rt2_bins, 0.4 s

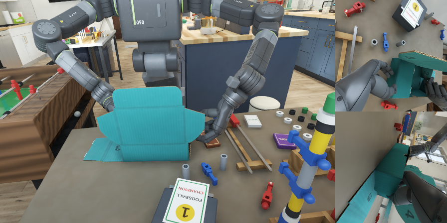R 537 -23 50, 88 7 -47, -7 100 1, 0, tips 16 43 123, 27 54 126, 4 35 115, -10 43 56, -22 41 51. L 496 204 80, -22 -90 -39, -61 -18 77, 28, tips 16 -31 122, 23 -75 125, 6 -73 123, -10 -40 63, -21 -39 57. Base. Camera 1056 201 450, -87 -12 -48, -11 99 -5

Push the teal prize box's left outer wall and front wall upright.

0 128 128 128 128 128 128 255 128 128 128 128 128 128 128 128 128 128 128 128 128 128 128 135 126 131 134 175 162 119 127 143 131 129 119 129 128 121 130 128 128 131 127 128 131 128 128 128
